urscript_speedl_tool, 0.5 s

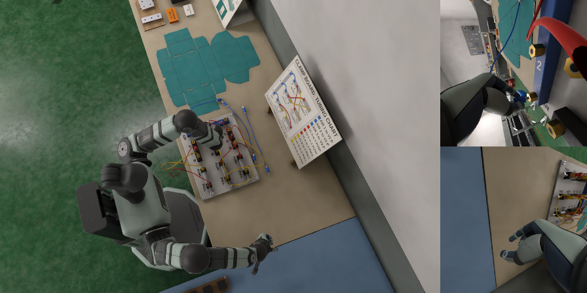R 163 1468 84, 72 67 -14, -43 60 67, 13, tips 13 22 105, 13 58 106, 5 36 62, -8 34 56. L -211 1529 649, -67 73 -13, 25 6 -97, 3, tips 11 -28 104, 13 -48 106, 6 -38 53, -8 -36 48. Base. Camera 2408, -4 94 34, 100 4 0

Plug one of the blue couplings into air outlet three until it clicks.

speedl(in_tool([0.000, 0.000, 0.000, 0.00, 0.00, 0.00]), a=5) # right
rq_move(213) # right
set_thumb([0.000, 0.000, 0.000]) # right
set_index([0.000, 0.000, 0.000]) # right
set_middle([0.000, 0.000, 0.000]) # right
set_ring([0.000, 0.000, 0.000]) # right
speedl(in_tool([0.005, -0.001, 0.003, -0.16, -0.02, -0.18]), a=5) # left
rq_move(255) # left
set_thumb([0.000, 0.000, 0.000]) # left
set_index([0.000, 0.000, 0.000]) # left
set_middle([0.000, 0.000, 0.000]) # left
set_ring([0.000, 0.000, 0.000]) # left
set_base([0.000, 0.000, 0.000])
